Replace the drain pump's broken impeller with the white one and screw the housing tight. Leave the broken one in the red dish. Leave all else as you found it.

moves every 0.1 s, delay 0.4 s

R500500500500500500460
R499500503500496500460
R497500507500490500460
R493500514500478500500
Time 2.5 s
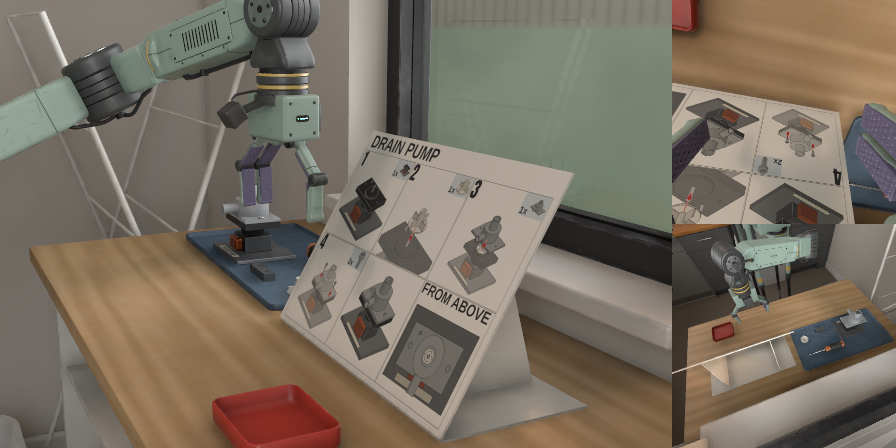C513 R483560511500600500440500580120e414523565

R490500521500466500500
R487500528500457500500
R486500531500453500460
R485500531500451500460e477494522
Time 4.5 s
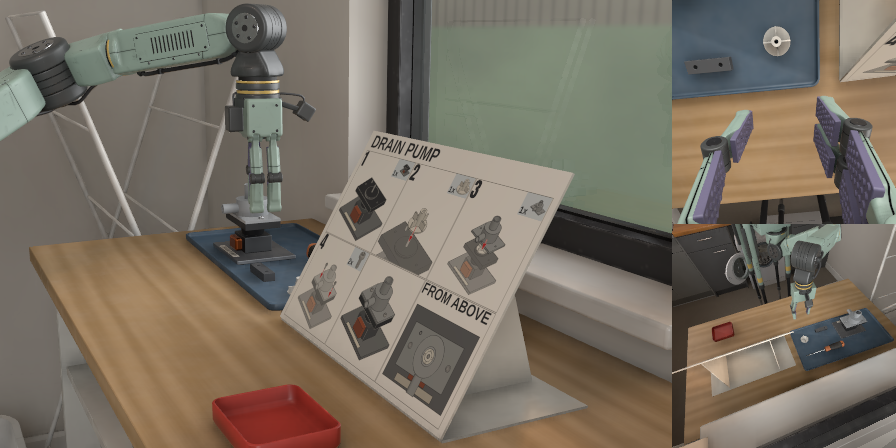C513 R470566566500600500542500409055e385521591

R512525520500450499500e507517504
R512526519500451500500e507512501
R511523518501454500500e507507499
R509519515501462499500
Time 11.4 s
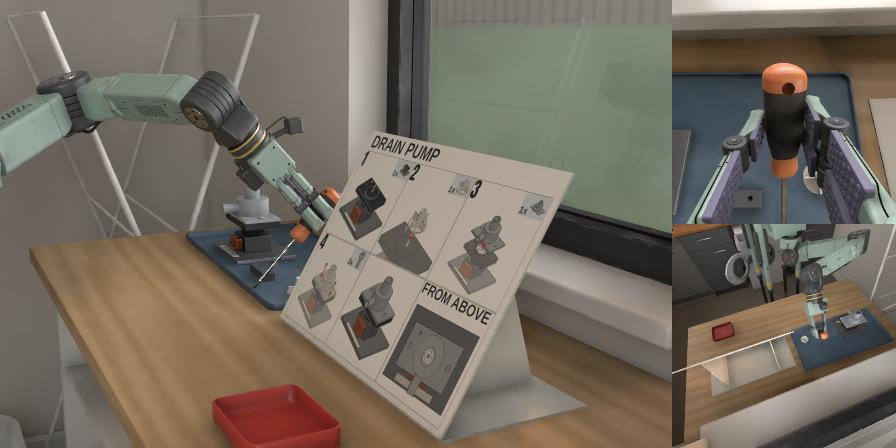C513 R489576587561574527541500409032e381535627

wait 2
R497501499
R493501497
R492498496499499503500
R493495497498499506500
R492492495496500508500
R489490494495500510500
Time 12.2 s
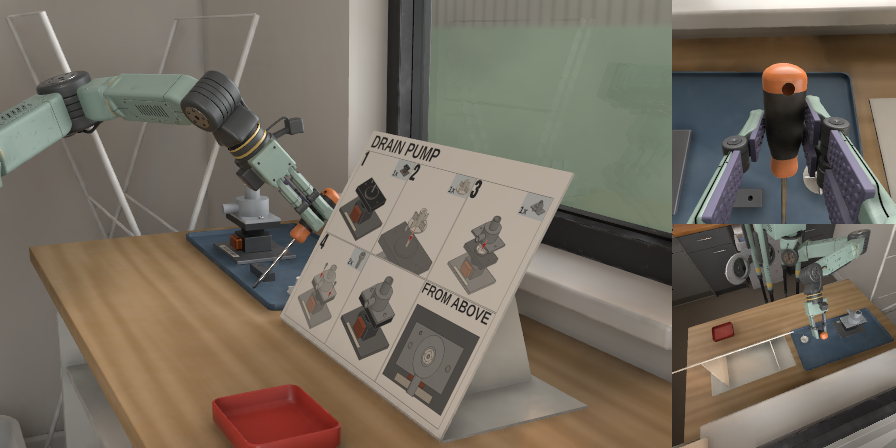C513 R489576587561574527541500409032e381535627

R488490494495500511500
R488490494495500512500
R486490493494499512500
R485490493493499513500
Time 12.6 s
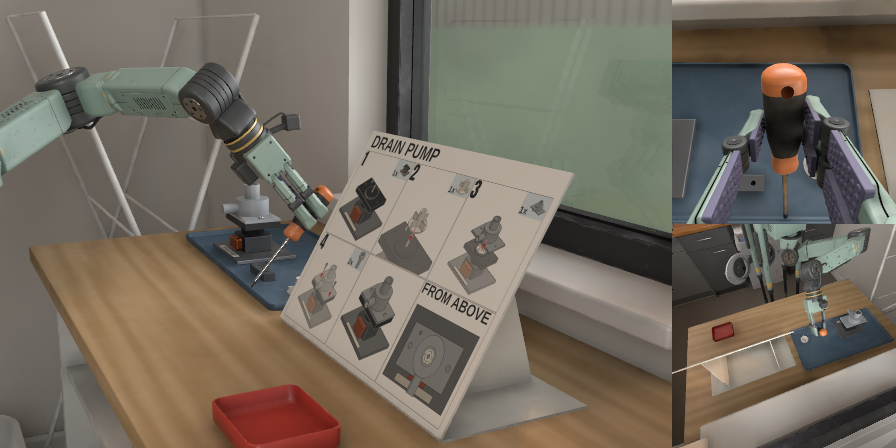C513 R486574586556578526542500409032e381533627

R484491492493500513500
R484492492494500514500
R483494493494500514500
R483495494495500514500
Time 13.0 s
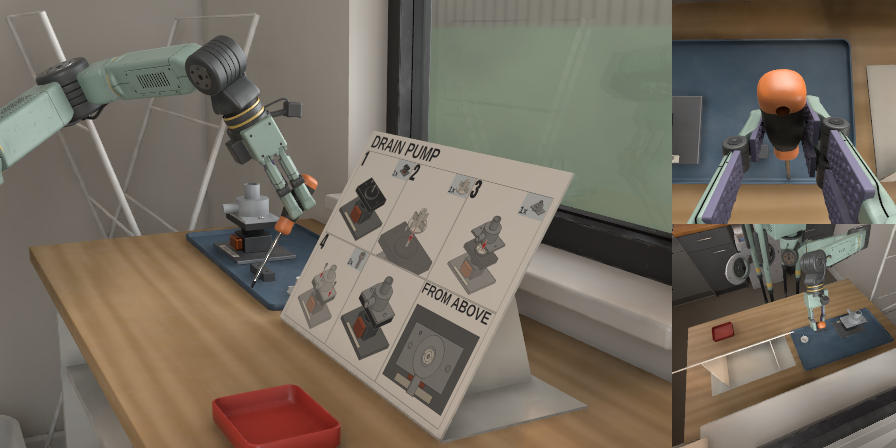C513 R481570584543588520541501409032e383529625

R483497494495500514500
R484499494496500514500
R486501495496501513500
R486502495496501512500
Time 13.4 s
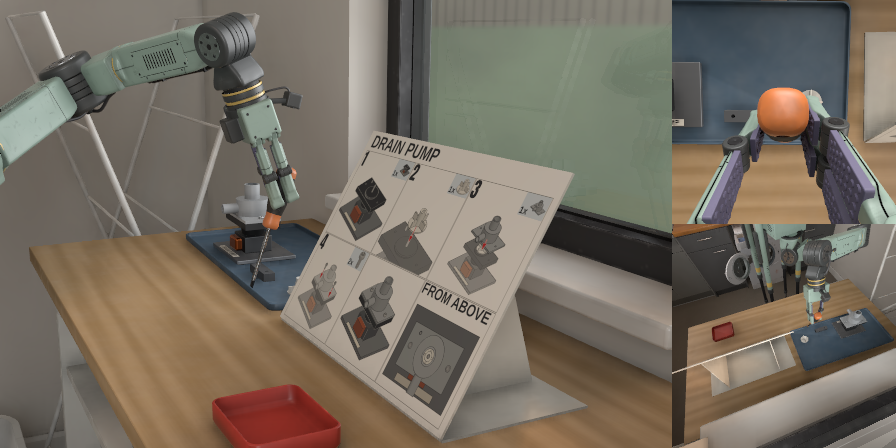C513 R475566581529595513542499409031e385527623

R488504496497500511500
R491505496498500509500
R494505498
R497505500499500504500
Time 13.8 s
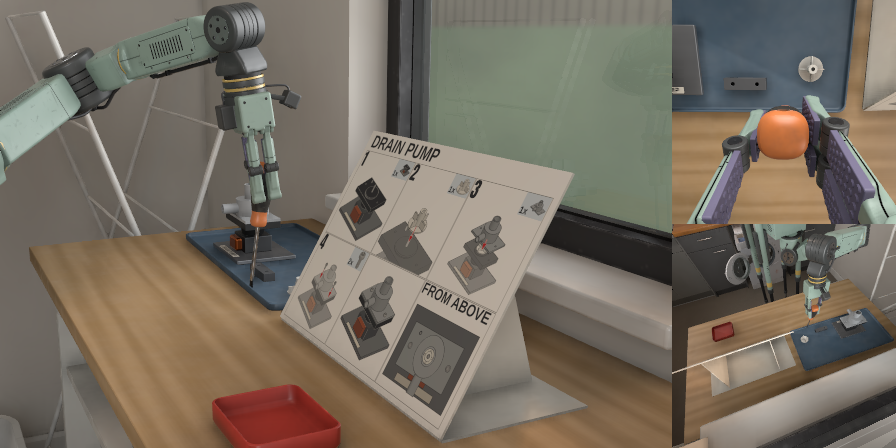C513 R468564578512599504542499409031e388526622

hold
hold
R499500504
R499495507
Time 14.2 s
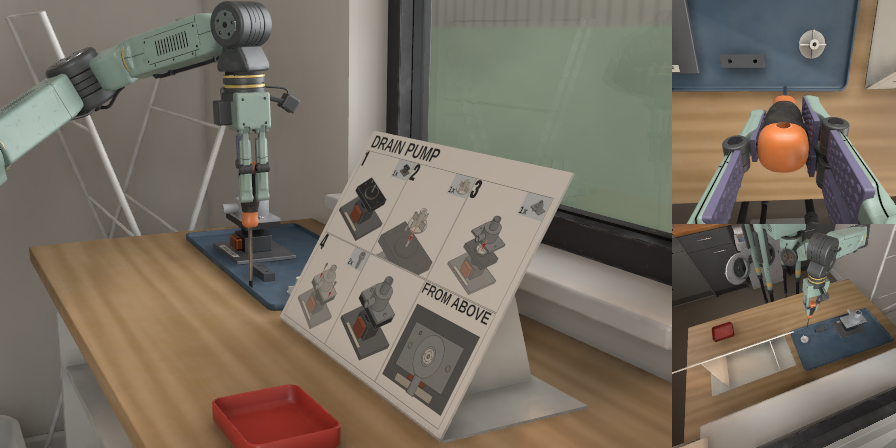C513 R465564576503600500541499409031e389526622

R500491508
R500489506501503501500
R501489509501515500500
R501488514500528500500
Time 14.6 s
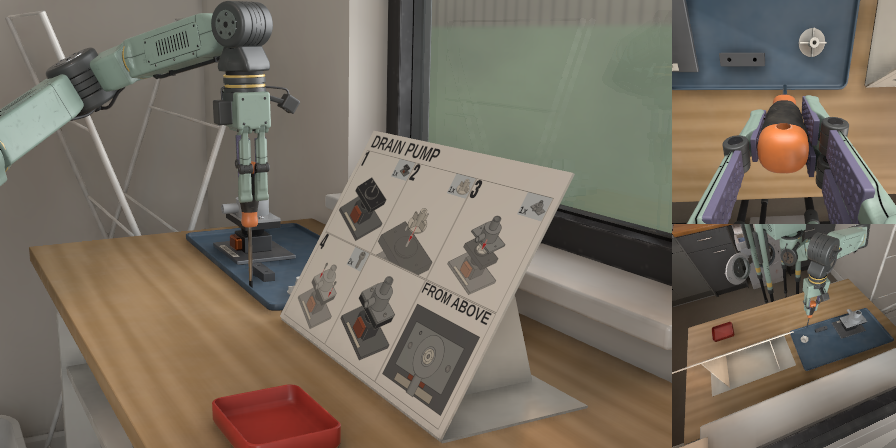C513 R465564576502600499541499409031e389526622

R501488518500539500500e497501501
R501488519500546500500e496499501
R501488519500548500500e492493500
R501488519500549500500e495496500
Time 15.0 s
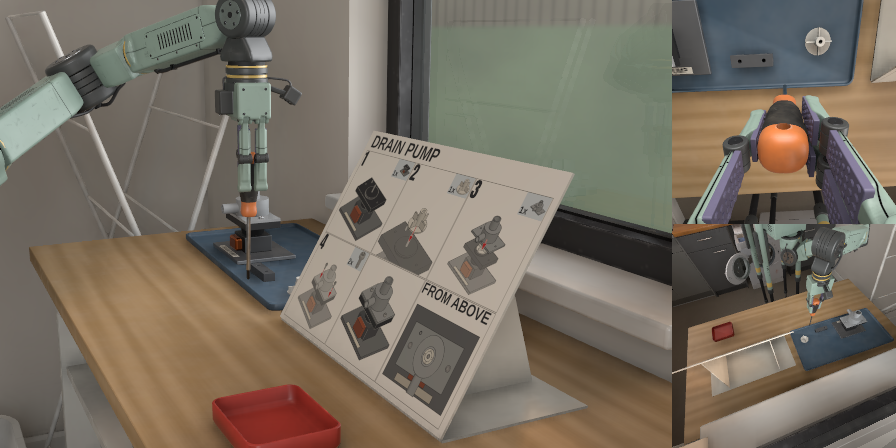C513 R465559579500600500533500406031e389525621

R501489519501549500500e494493499
R501488519501549500500e496496500
R500488519500548500500e495496500
R500489520500549500500e496497500
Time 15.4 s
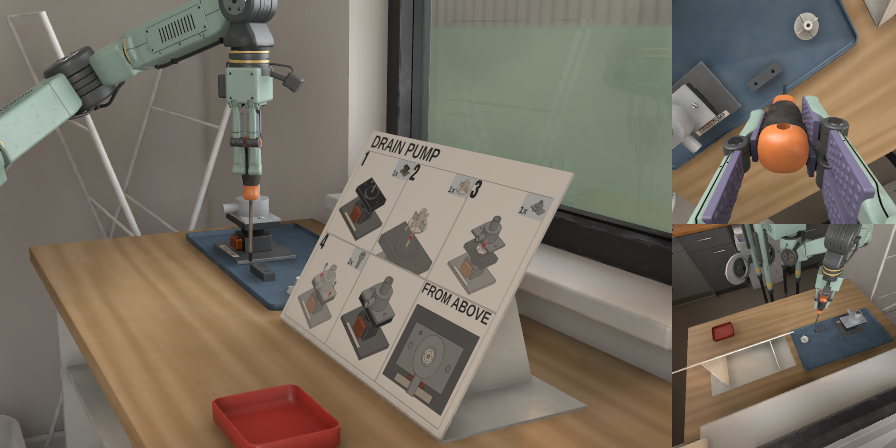C513 R465554587500600499472499404031e388525622

R499489520500549500500e497498500
R499488520500548500500e495495499
R499488520500549500500e498496499
R500488520501550500500e497492497
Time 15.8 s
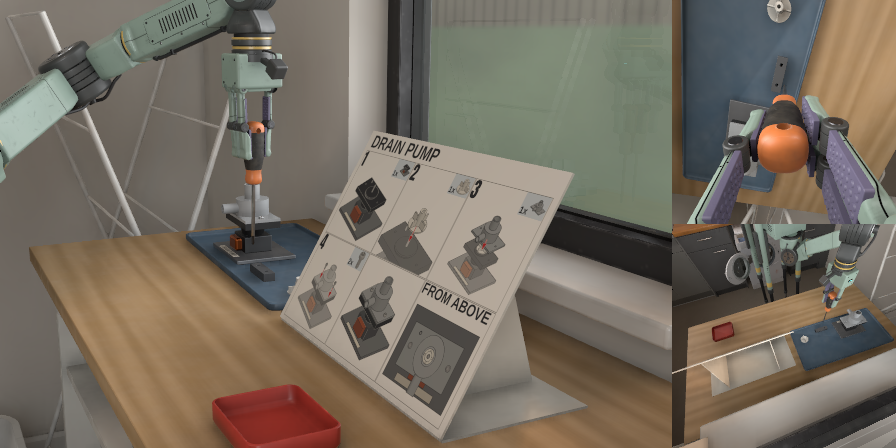C513 R465549595500600500416500446031e386523621

R500490520501548500500e499495498
R500491521501548500500e501499499
R501495521500548500500e501501500
R503498521500546500500e501500499
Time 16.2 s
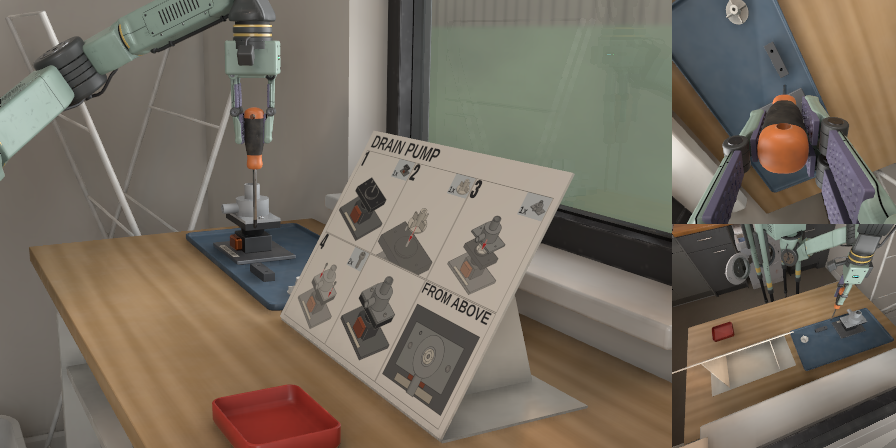C513 R464544604500600499401500515031e384522621

R503500516500535500500e501499499
R502500511501523500500e501500500
R501500505501512500500
R500500501
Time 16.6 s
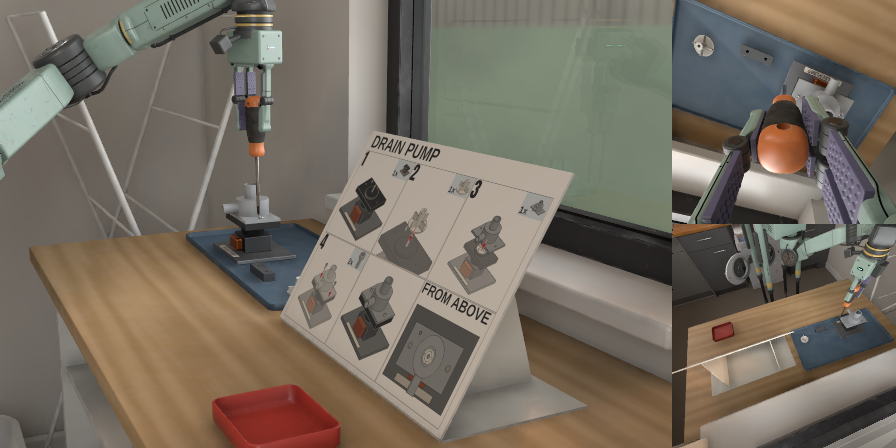C513 R464541612500600500428500569031e384521621

hold
hold
hold
R499501503
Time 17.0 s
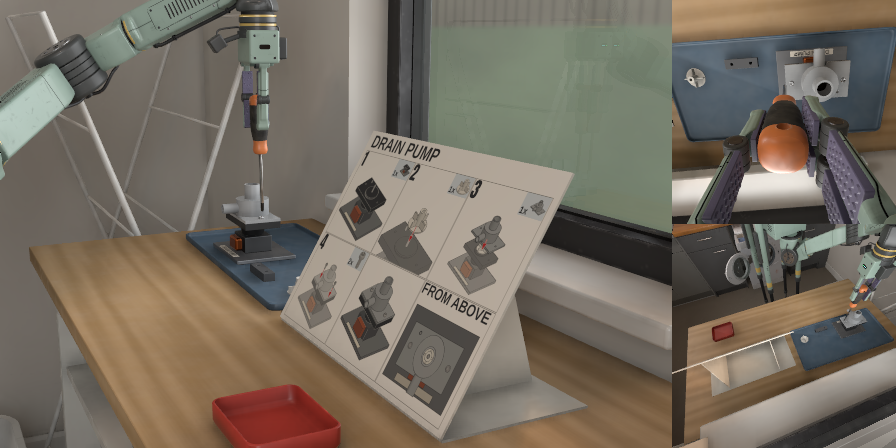C513 R465541618500600500466500594031e385521621

R498503506
R498505508
R498507507
R498507504
R499506502
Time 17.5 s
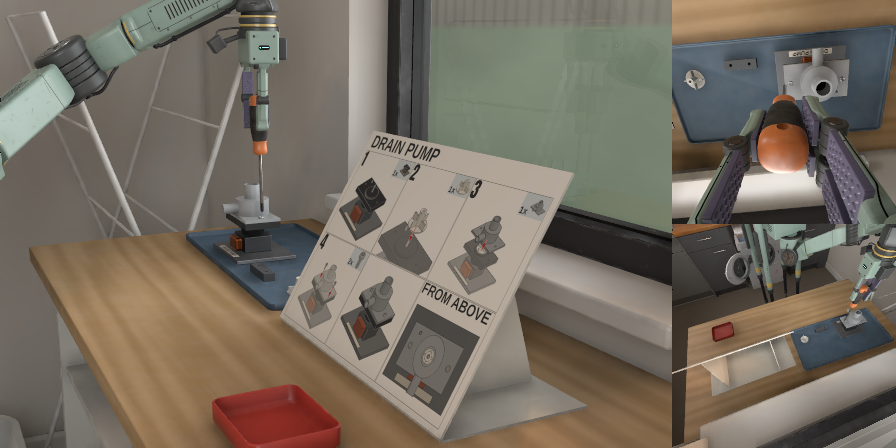C513 R465541619500600500467500594031e385521621

R500504501
R500503500500496500500
R501503500500476500500
R502503500500455500500
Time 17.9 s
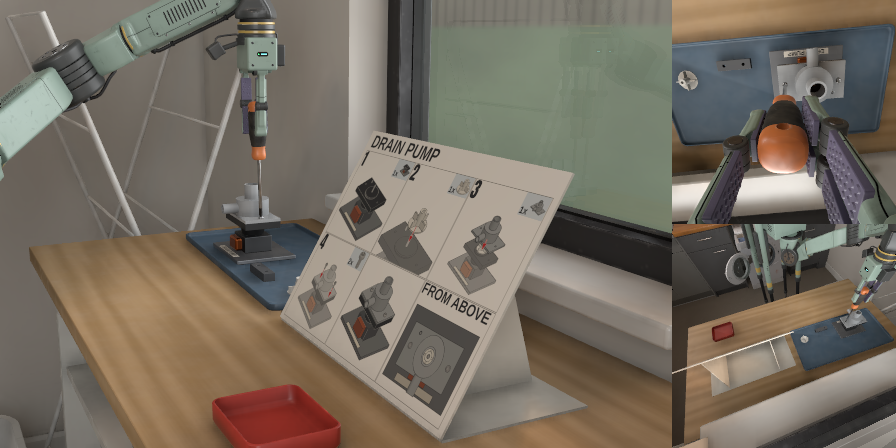C513 R464544621500600500467500594031e383522622

R502503500500443500500
R502503500500442500500
R502503500500441500500e495486494
R503503501500442500500
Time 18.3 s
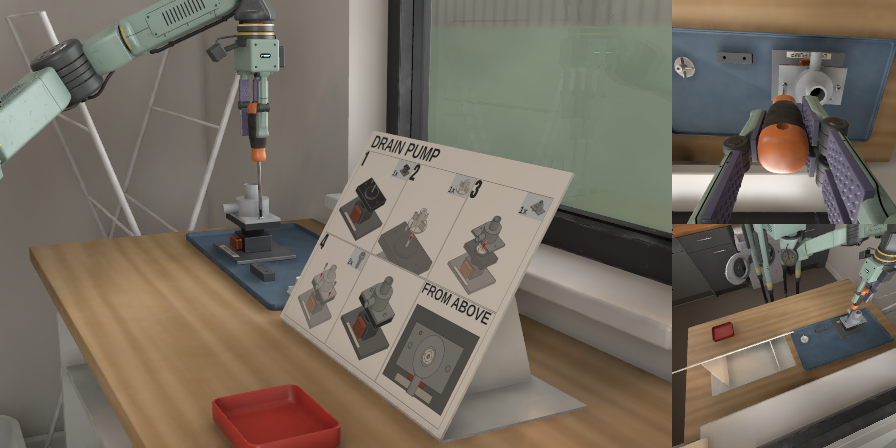C513 R464545621500600500446500584031e383522622

R502503501500442500500
R502503502500441500500
R502503502500442500500e499495497
R501503502500441500500
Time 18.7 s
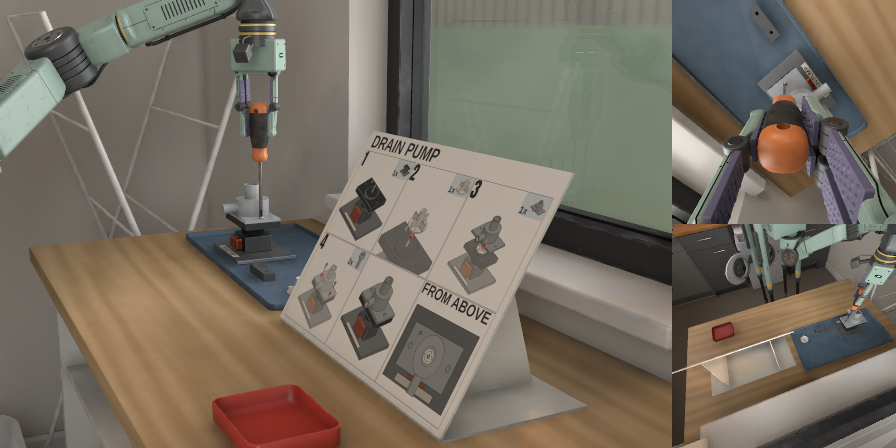C513 R465545621500600500401500516031e381517620

R501503502500441500500e500499500
R500503502500442500500e500503502
R500503503500441500500
R500503503500441500500e499502501
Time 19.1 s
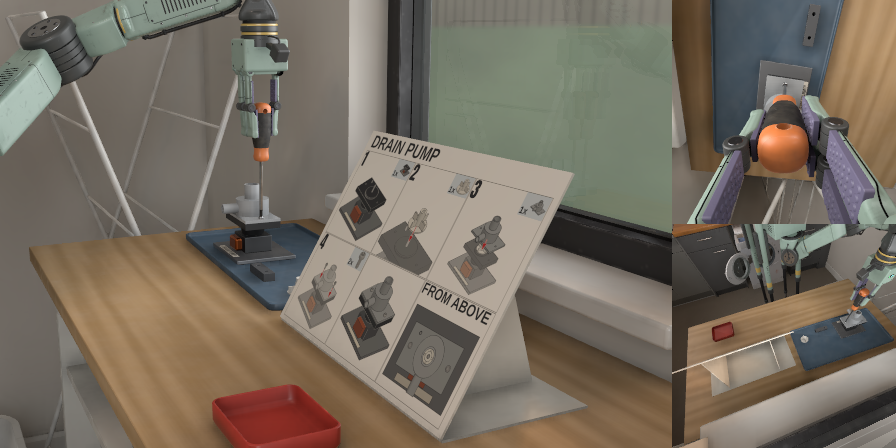C513 R466545621500600500423500436031e380513618

R499503502500441500500
R499502502500441500500e500504503
R499503501500441500500
R499503501500442500500e499503502
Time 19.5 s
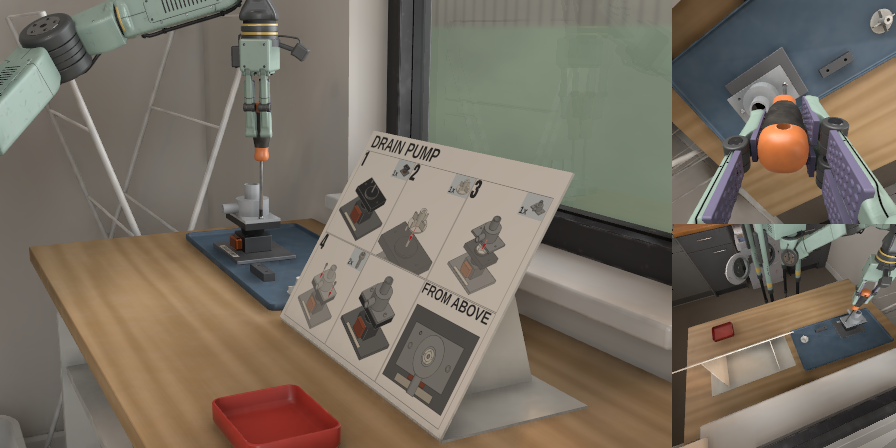C513 R466545622500600500496500400031e380512617

R498503501500441500500
R498503500500440500500e498502502
R498503500500440500500e498501502
R499503499500441500500e499503502
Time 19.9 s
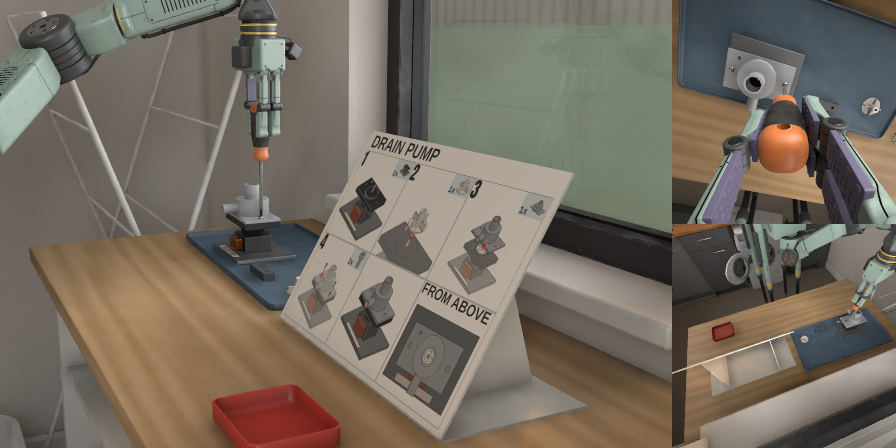C513 R465545623500600500572500431031e380512618

R499503499500442500500e499501501
R499503499500442500500e498498500
R500503499500441500500e498500501
R500503499500445500500
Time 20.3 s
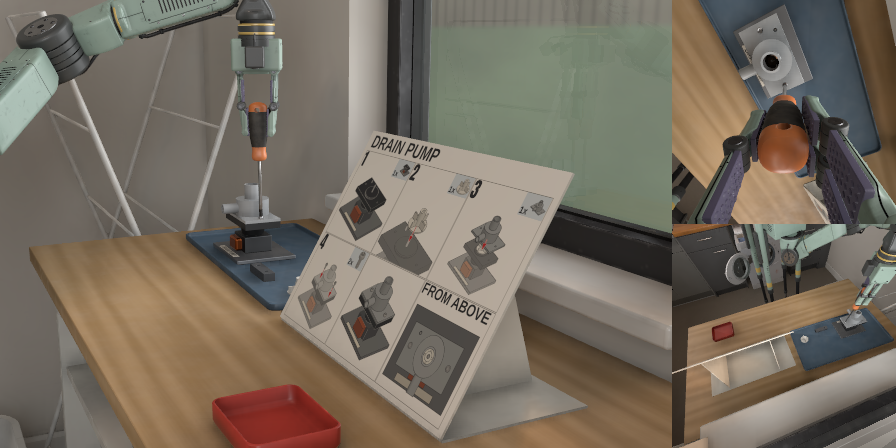C513 R464544623500600500599500510031e379512618

R500503499500464500500
hold
hold
hold
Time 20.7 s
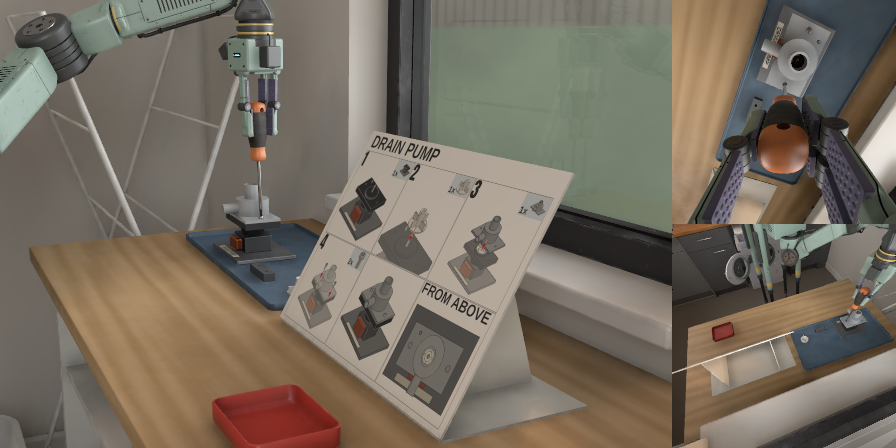C513 R464544622500600500567500574031e378512618

R501500500500504500500
R501497500500512500500
R501497501500531500500
R501497502500549500500
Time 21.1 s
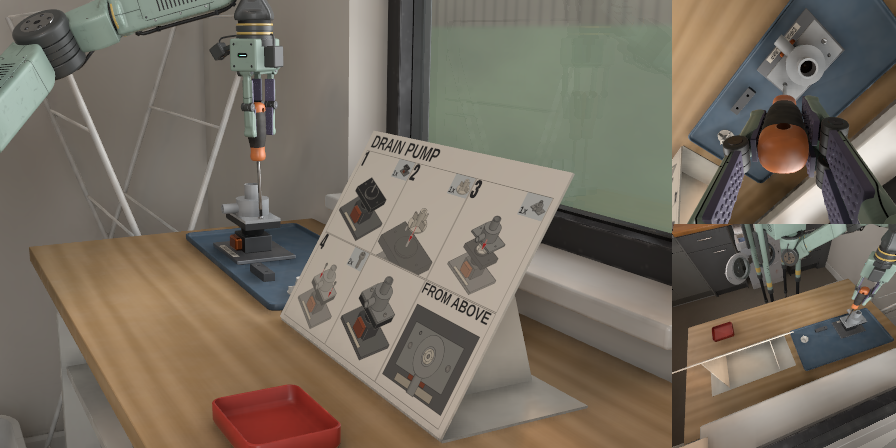C513 R464544622500600500541500591031e378511617

R501499502500558500500
R501500502500560500500e508516507
R501500501500560500500
R502500500500561500500
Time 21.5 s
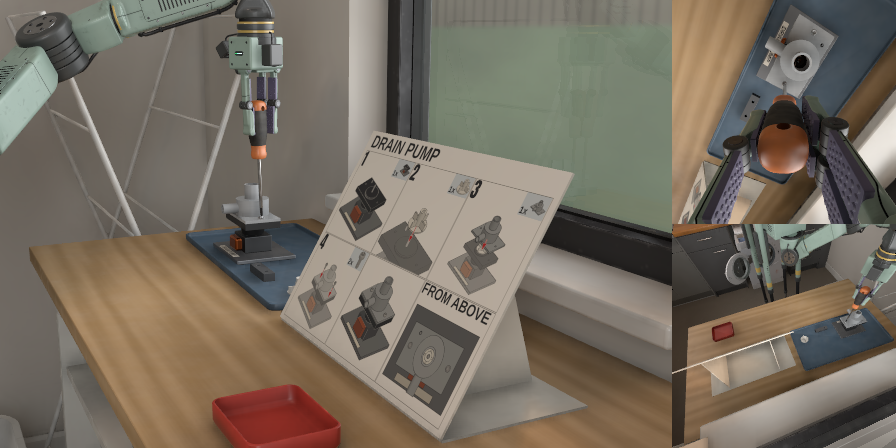C513 R464544622500600500567500574031e379512618

R502500500501560500500
R502500500501560500500
R502500500500561500500e504503500
R502500499500559500500
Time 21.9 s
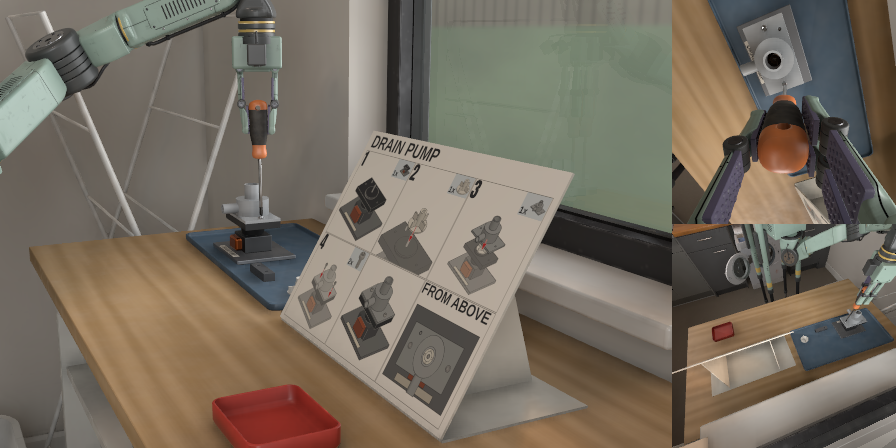C513 R465543623500600499600500497031e381518620

R501500498500559500500
R501500498500561500500e500498499
R501500499500561500500
R500499498501561500500
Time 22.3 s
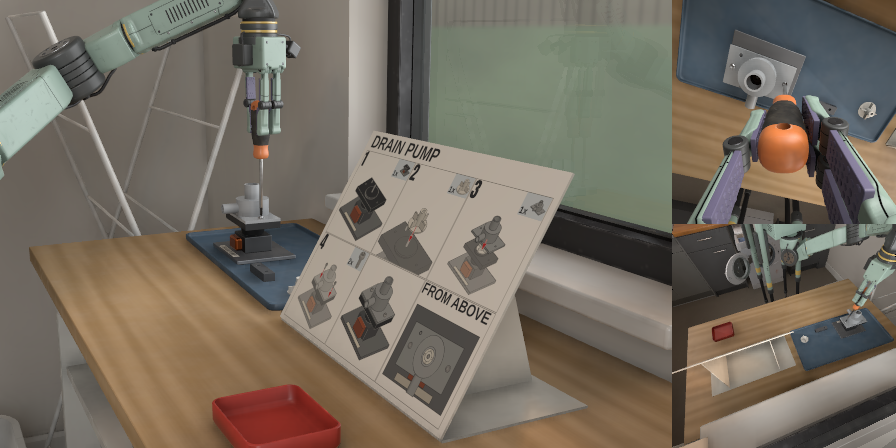C513 R465544623500600500562500421031e384521621

R500500498500560500500e499497499
R500500498500559500500
R499499498500561500500e500501500
R499500498500560500500e498498500
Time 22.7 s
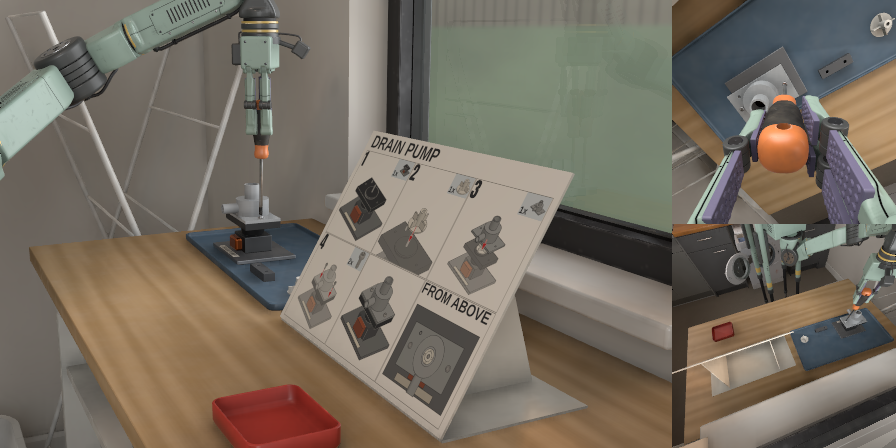C513 R466543622500600500478500403031e384521621

R499500499500559500500
R498499499500559500500e498498500
R498500500500560500500e497497499
R498501500500556500500
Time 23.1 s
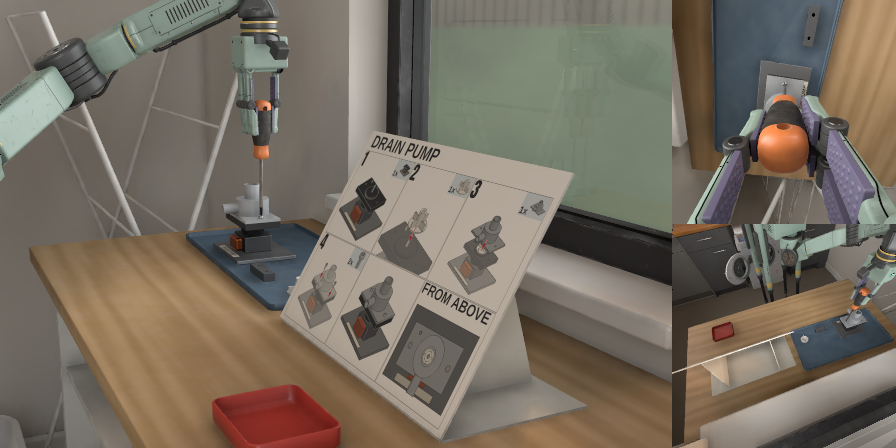C513 R466544621500600500411500455031e384522621

R499503500500531500500
R500505500500501500500
R501504500500472500500
R502503500500452500500
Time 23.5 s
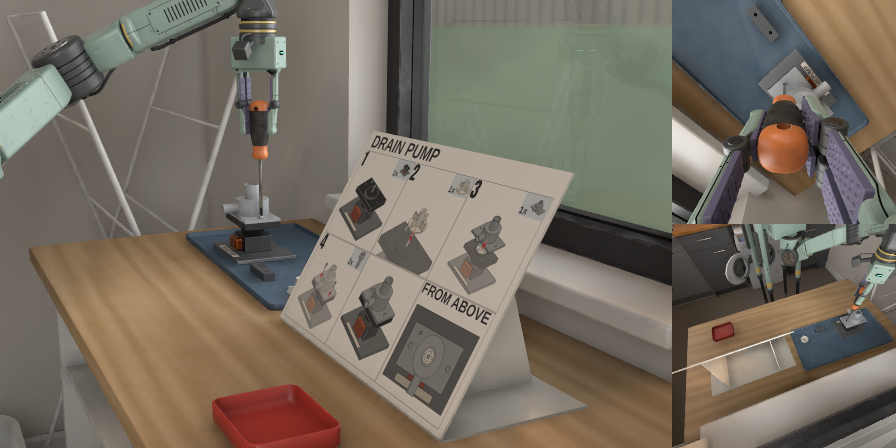C513 R465544621500600500408500539031e383521621

R502503501500441500500
R502503502500439500500
R502503502500438500500
R501503502500438500500e498495498
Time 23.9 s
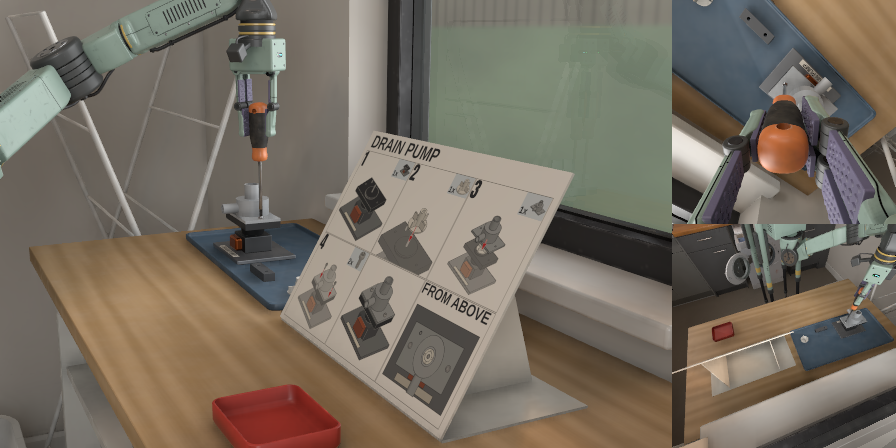C513 R465544621500600500405500530031e383521622

R501503502500438500500
R500503503500440500500
R500503503500438500500
R499503502500439500500e497494498
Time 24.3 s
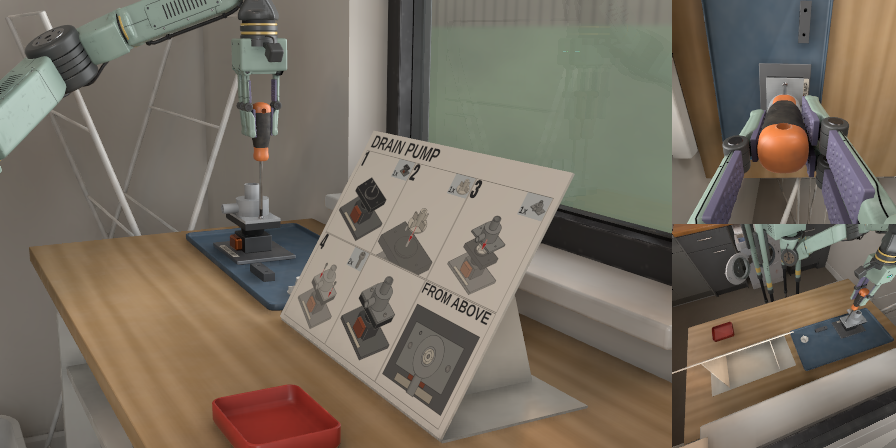C513 R466544621500600500410500457031e382517620

R499503502500439501500
R499503501499440501500e499502501
R498503501500438500500
R498503500500439500500e499504503
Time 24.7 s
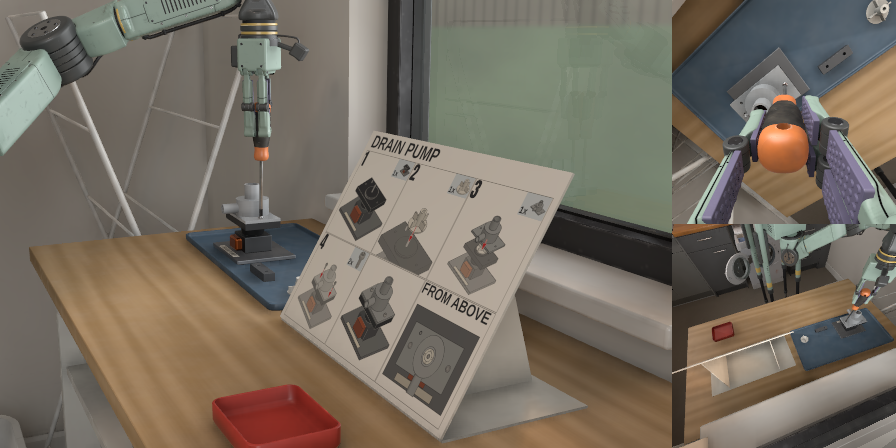C513 R466544622501600500488500401031e380513618

R498503500499438500500
R499503500499439501500e500502501
R499503499499438500500e500502501
R499503499499439500500e499501501
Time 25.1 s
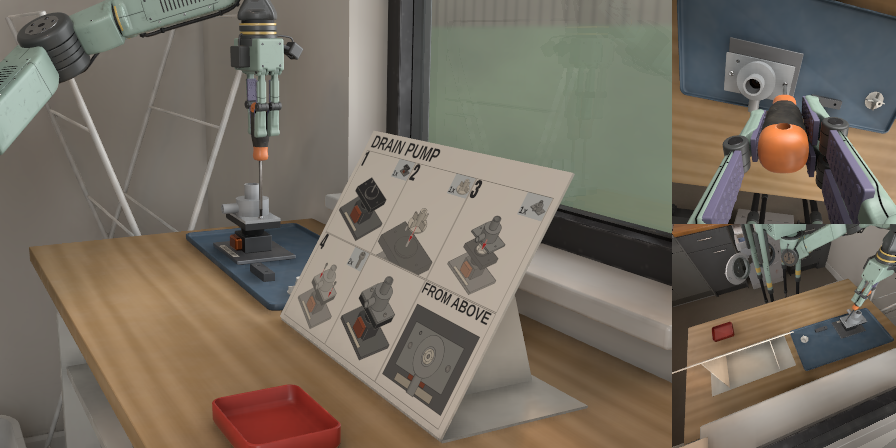C513 R465544622501600500568500427031e379512617

R500503499499439500500e500503502
R500503499499438500500e500502502
R500503498499438500500
R500503498500444500500
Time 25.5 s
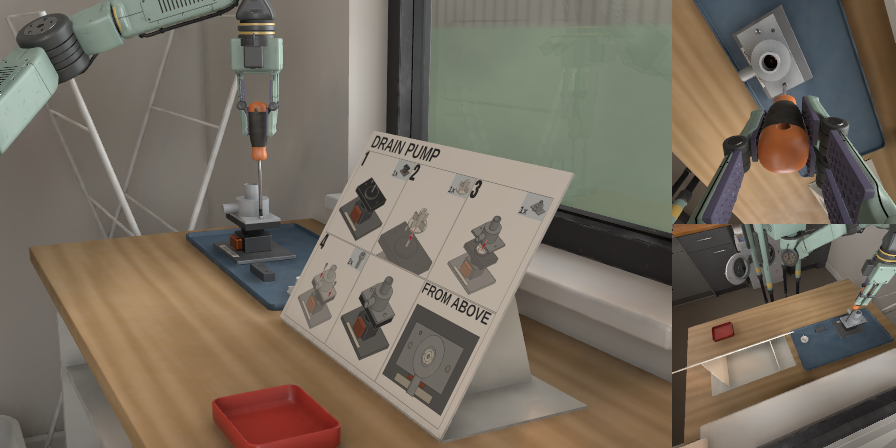C513 R464544622500600501600500495031e379512618

R501503499500464500500
hold
hold
hold
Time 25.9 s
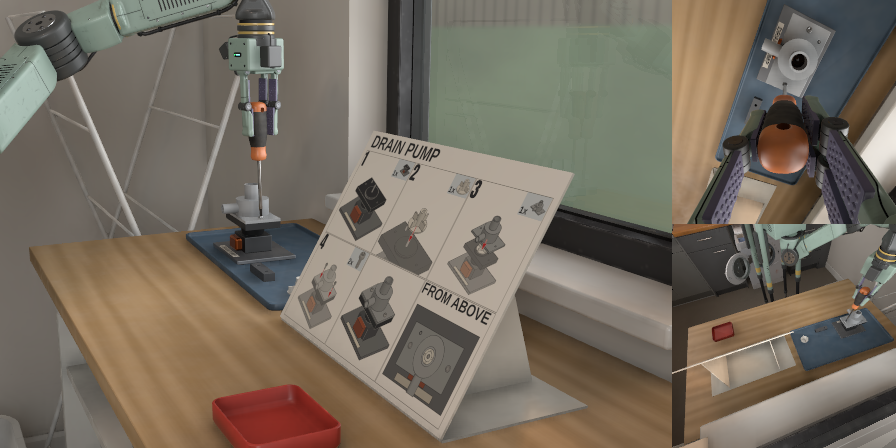C513 R464544622500600500559500581031e378511617

R500500500500504499500
R500497501500511499500
R500497501499530500500
R500498502500549500500
